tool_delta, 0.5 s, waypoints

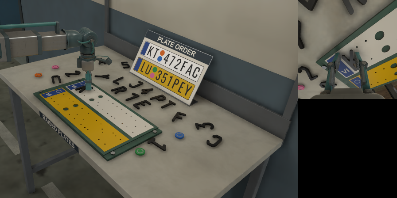R -227 690 1258, 0 100 0, 13 0 -99, 40. Camera 710, 4 51 86, 100 -7 0

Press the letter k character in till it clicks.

R481518492
